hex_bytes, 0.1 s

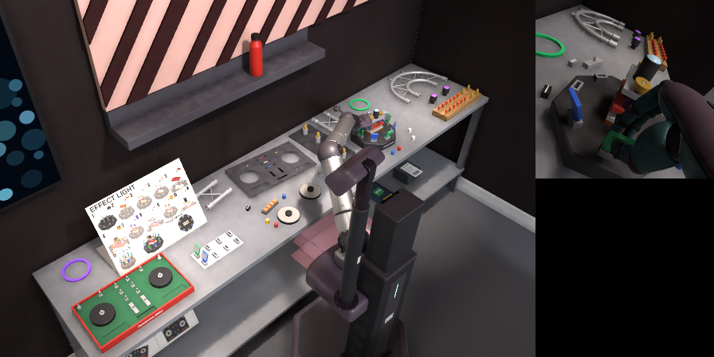R 444 1493 2027, 9 93 35, 78 -28 56, 4, tips 15 36 124, 25 54 126, 6 55 126, -10 43 56, -22 42 51. Base. Camera 1588, -1 67 75, 100 1 0

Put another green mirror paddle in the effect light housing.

81D7F377B800800800D867FF7D08017F983E8008008358047FD7FA8117FC7FF816800800800
